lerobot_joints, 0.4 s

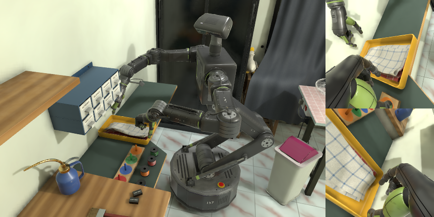R joints 88 5 -87 68 77 -54 -13, 580 112 828, 28 -10 -95, 29 96 -2, 36, tips 15 12 124, 15 82 125, 6 44 74, -10 40 66, -21 39 60. L joints 80 87 -82 117 105 -51 -38, 407 317 818, 14 2 -99, -51 86 -5, 37, tips 15 -11 124, 15 -82 126, 6 -44 74, -10 -40 66, -22 -39 60. Torso joints 264. Base. Camera 352 1298 1574, -3 -85 -53, -100 3 0
{"right_j1.pos": 87.9, "right_j2.pos": 5.0, "right_j3.pos": -86.7, "right_j4.pos": 68.3, "right_j5.pos": 77.4, "right_j6.pos": -53.5, "right_j7.pos": -13.0, "right_grip.pos": 38, "right_thumb_x.pos": 14.5, "right_thumb_y.pos": 11.6, "right_thumb_z.pos": 124.5, "right_index_x.pos": 15.0, "right_index_y.pos": 82.1, "right_index_z.pos": 125.1, "right_middle_x.pos": 6.3, "right_middle_y.pos": 43.7, "right_middle_z.pos": 74.1, "right_ring_x.pos": -9.9, "right_ring_y.pos": 40.1, "right_ring_z.pos": 66.0, "right_little_x.pos": -21.5, "right_little_y.pos": 39.2, "right_little_z.pos": 59.5, "left_j1.pos": 79.9, "left_j2.pos": 87.5, "left_j3.pos": -82.1, "left_j4.pos": 117.2, "left_j5.pos": 105.4, "left_j6.pos": -50.7, "left_j7.pos": -38.2, "left_grip.pos": 38, "left_thumb_x.pos": 14.8, "left_thumb_y.pos": -11.0, "left_thumb_z.pos": 124.3, "left_index_x.pos": 14.8, "left_index_y.pos": -82.1, "left_index_z.pos": 125.5, "left_middle_x.pos": 6.3, "left_middle_y.pos": -43.6, "left_middle_z.pos": 74.2, "left_ring_x.pos": -9.6, "left_ring_y.pos": -40.2, "left_ring_z.pos": 65.6, "left_little_x.pos": -21.6, "left_little_y.pos": -38.7, "left_little_z.pos": 59.7, "t1.pos": 263.9, "forward.pos": 0.0, "left.pos": 0.0, "turn_left.pos": 0.0}

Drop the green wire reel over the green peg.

{"right_j1.pos": 88.8, "right_j2.pos": 10.8, "right_j3.pos": -86.1, "right_j4.pos": 74.2, "right_j5.pos": 82.0, "right_j6.pos": -54.9, "right_j7.pos": -12.8, "right_grip.pos": 38, "right_thumb_x.pos": 14.6, "right_thumb_y.pos": 11.6, "right_thumb_z.pos": 124.5, "right_index_x.pos": 15.0, "right_index_y.pos": 82.3, "right_index_z.pos": 125.1, "right_middle_x.pos": 6.3, "right_middle_y.pos": 43.6, "right_middle_z.pos": 74.2, "right_ring_x.pos": -10.0, "right_ring_y.pos": 40.1, "right_ring_z.pos": 65.5, "right_little_x.pos": -20.8, "right_little_y.pos": 39.3, "right_little_z.pos": 58.9, "left_j1.pos": 79.0, "left_j2.pos": 92.7, "left_j3.pos": -81.8, "left_j4.pos": 124.6, "left_j5.pos": 89.3, "left_j6.pos": -47.9, "left_j7.pos": -14.3, "left_grip.pos": 38, "left_thumb_x.pos": 14.8, "left_thumb_y.pos": -11.0, "left_thumb_z.pos": 124.3, "left_index_x.pos": 14.9, "left_index_y.pos": -82.2, "left_index_z.pos": 125.5, "left_middle_x.pos": 6.3, "left_middle_y.pos": -43.5, "left_middle_z.pos": 74.7, "left_ring_x.pos": -9.6, "left_ring_y.pos": -40.2, "left_ring_z.pos": 65.8, "left_little_x.pos": -21.2, "left_little_y.pos": -39.4, "left_little_z.pos": 59.0, "t1.pos": 263.0, "forward.pos": 0.0, "left.pos": 0.0, "turn_left.pos": 0.0}
